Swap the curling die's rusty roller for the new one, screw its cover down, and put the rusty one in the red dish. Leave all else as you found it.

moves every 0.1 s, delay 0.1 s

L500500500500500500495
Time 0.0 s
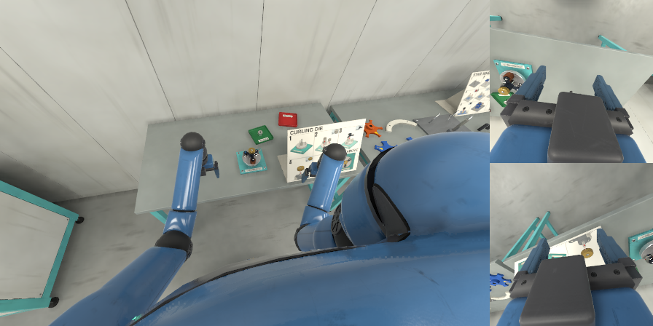C555 R585692353499600505400499507094e556653279 L461674348500600502401501483094e454640271

R497498498501494500500 L506499501500501500500
R493496496501485499493 L515498502500502500488
R488494493502474498500 L523497503500504500500
R483491491503464498488 L526496504499504500482
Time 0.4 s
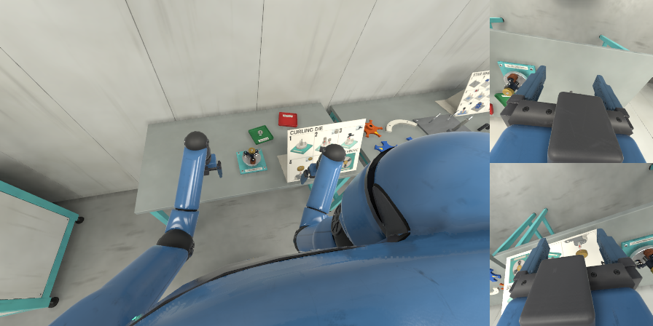C555 R584692352499600506400500496094e555654277 L464674348500600502401501485094e455640271

R479490489503458498500 L527496504499504500500
R479490489503457497495 L527497504500505500493
R479490490504457496500 L527497504500505500500
R479490490504456496495 L527497504499504500494
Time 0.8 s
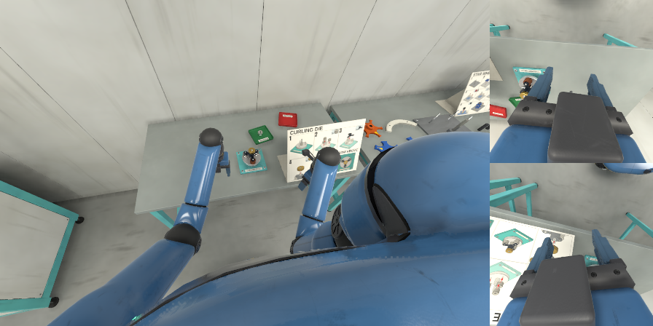C555 R574687347499599511425506434077e551655271 L477673351500600501400500493069e460637274

R479490489504456495500 L527496504499504500500
R480490489504457494495 L527497504500504500495
R479489489504457494500 L525497504500504500500
R479489489503457494495 L522497503500504500500
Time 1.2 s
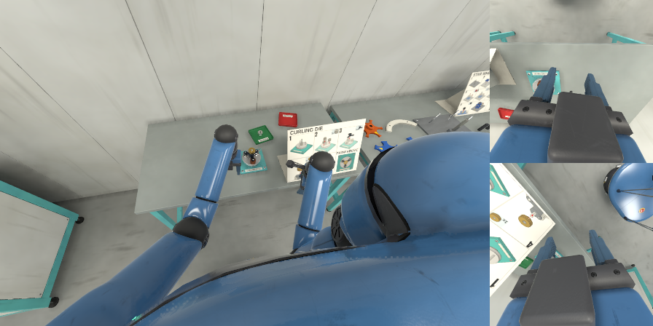C555 R565682343498599516484516403067e548655262 L489671352500600500400500499058e466633278

R479490489503457493500 L515497503
R479490490504457492495 L506499501500501499500
R479490489504457492500
R479490489504457492495
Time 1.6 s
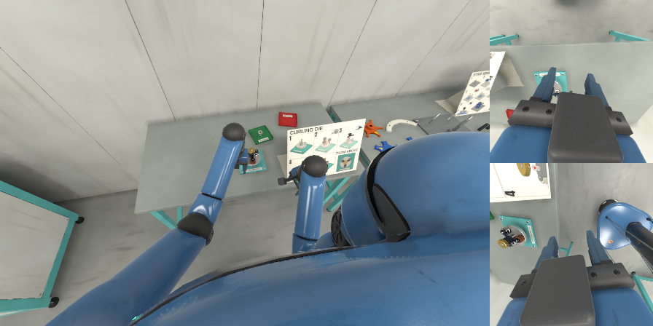C555 R556678338498598521549519415057e547655255 L494671353500600500400500502058e469631280

R479489489505457491500
R479489489505457490495
R480490490504458490500
R480490490504459490500
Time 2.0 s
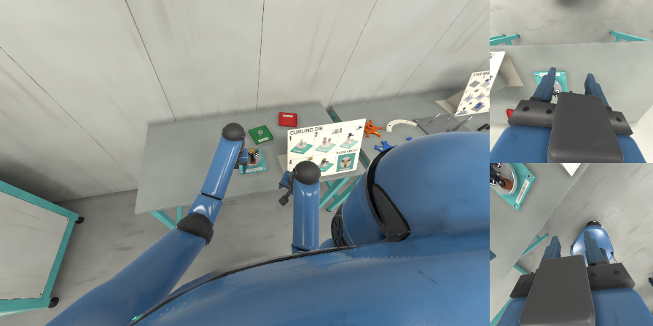C555 R546673333497597526593512465047e549654248 L494671353500600500400500502058e469631280

R483491491504465491500
R488494494503475493500 L500500500
R493497496501486496500
R497499498500494499497
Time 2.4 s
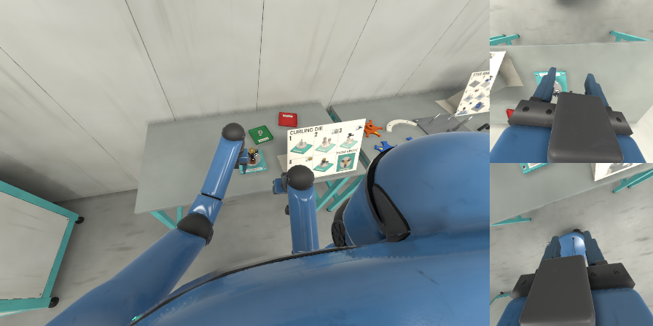C555 R540670330496596529599500511047e551653244 L494671353500600500400500502058e469631280

R500500500500499500497
R500500500500500500497
R500499500500500500497
hold
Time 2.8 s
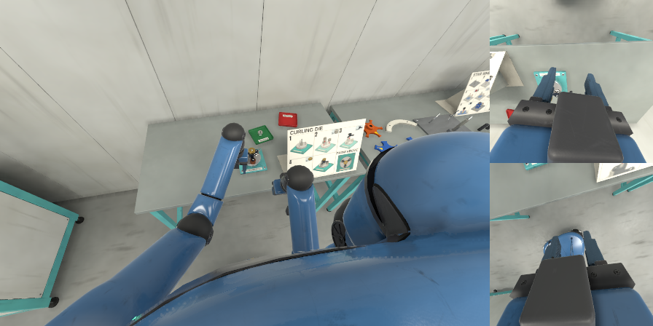C555 R540670329496596529599500514046e551653243 L494671353500600500400500502058e469631280

hold
hold
B501500499
B505501496
B510503491
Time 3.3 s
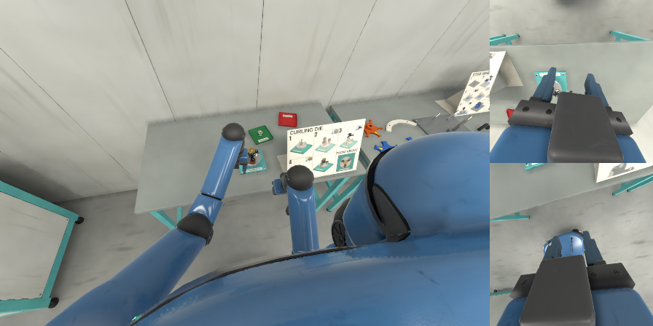C555 R540669330496596529599500514044e551653244 L494671354500600500400500502058e469631280

R499501501 B515504487
B520504484
B524505480
B528506476
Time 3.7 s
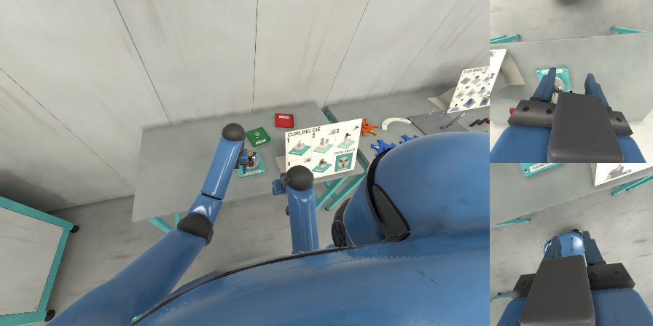C555 R540670330496595529599500514044e552653243 L494671354500600500400500502058e470631279

B531507474
B533507472
B534507470
B536508469
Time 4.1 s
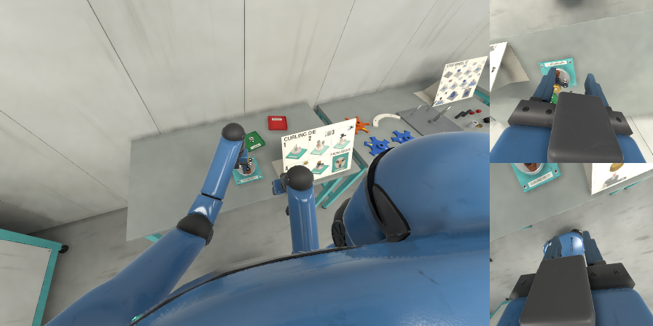C555 R540670329496596529599500514044e552653242 L494671353500600500400500502058e470631278

B537508468
B537508468
B537507469
B535507470
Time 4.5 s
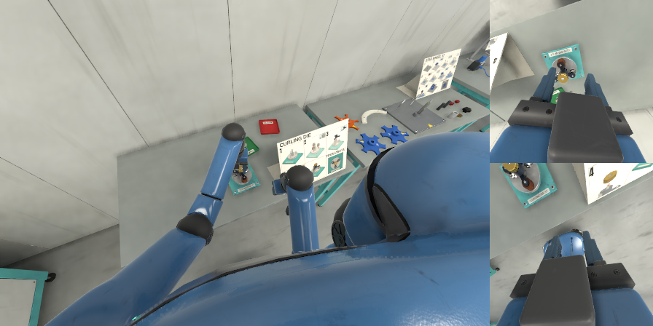C555 R540670329496596529599500514044e553653242 L494671353500600500400500502058e470631278

B533507472
B530507474
B527506477
B523505480
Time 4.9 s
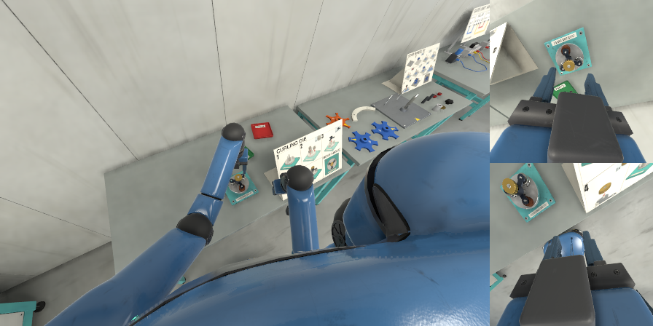C555 R540670329496596529599500514044e552653242 L494671353500600500400500502058e470631278

B519504484
B514503488
B509502492
B504501496
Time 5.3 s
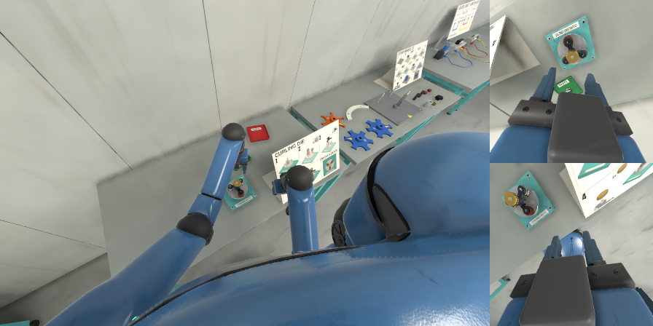C555 R540670329496596529599500514044e552653242 L494671353500600500400500502058e470631278

hold
hold
hold
hold
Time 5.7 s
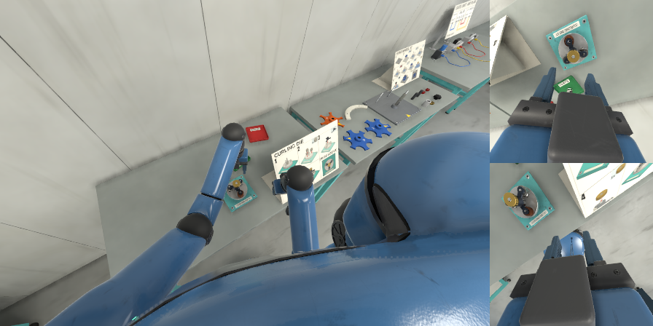C555 R539670330496596529599500514044e551653244 L494671354500600500400500502058e469631280

hold
hold
hold
hold
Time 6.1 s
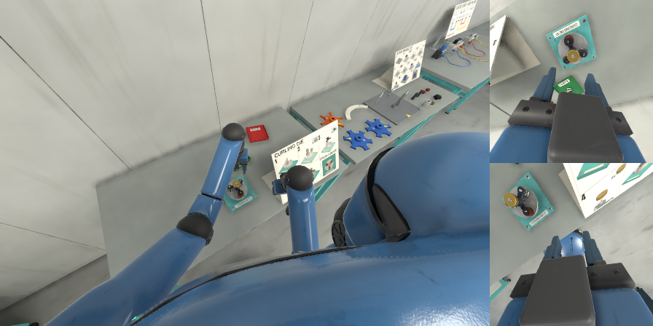C555 R540670329496596529599500514044e552653243 L494671353500600500400500502058e469631279

hold
R500503499 L500502499
R500510500e500509499 L500510500e500509500
R500517501e500518501 L500518500e500518500
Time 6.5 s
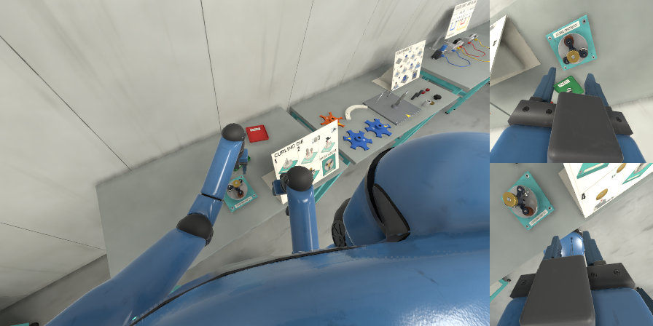C555 R540671329496596529599500514044e551653243 L494671353500600500400500502058e469631280

R500522501e500521499 L500523500e500522500
R500523500e500520498 L500523501e500521500
R500523500e500520498 L500523500e500521500
R500520500e500520500 L500520500e500520500
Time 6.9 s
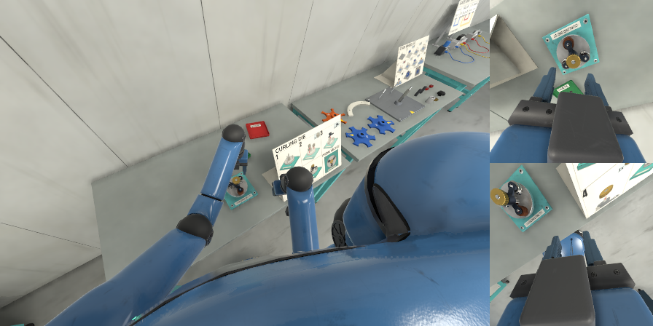C555 R540671329496596529599500514044e552652242 L494673353500600500400500502058e469630279

R500519499e500520500 L500519499e500520500
R500517499e500521501 L500517500e500520500
R500512500e499520504 L500512500e500518501
hold
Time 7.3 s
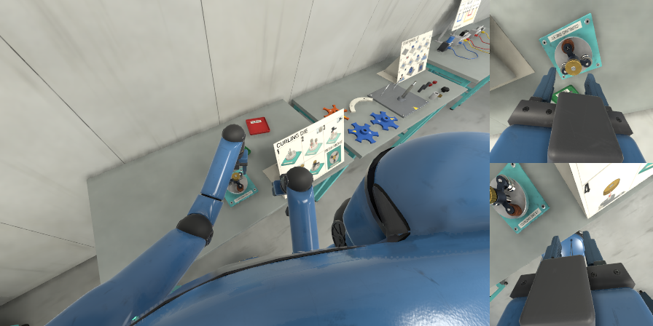C555 R540671329496596529599500514044e551653242 L494672353500600500400500502058e469631280

hold
hold
hold
hold
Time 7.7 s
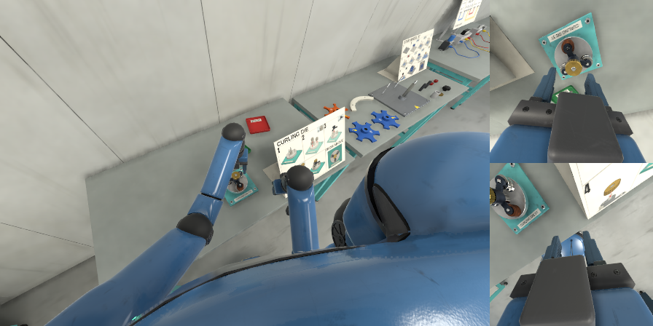C555 R540670329496596529599500514044e551653243 L494671353500600500400500502058e469631280

L498507500500500500496
L497515500500500500494
L497519500
L498520499
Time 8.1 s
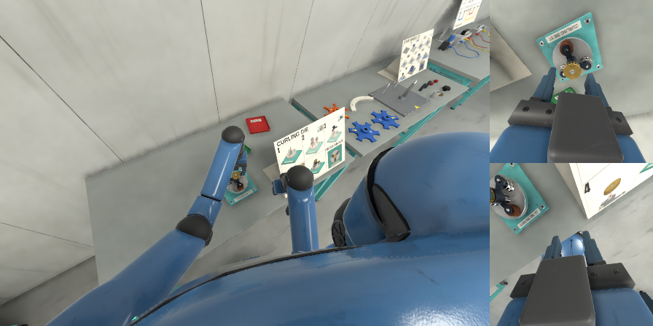C555 R540670329496596529599500514044e551653243 L493675353500600500400500502058e469632279

L499518499
L500513500
L500507500
hold
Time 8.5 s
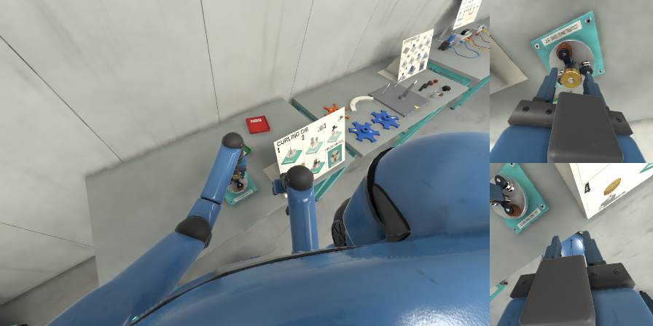C555 R540670329496596529599500514044e551653243 L493682353500600500400500502052e468633278

hold
L500499500500500500473
L500500500
hold
hold
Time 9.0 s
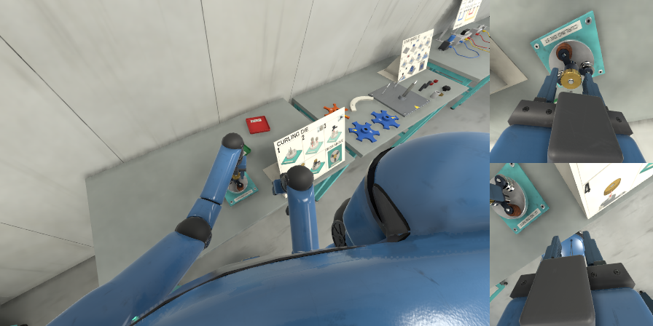C555 R540670329496596529599500514044e551653243 L493682353500600500400500502042e468633278

hold
hold
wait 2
L500500500500476500500
L500499500500452500500
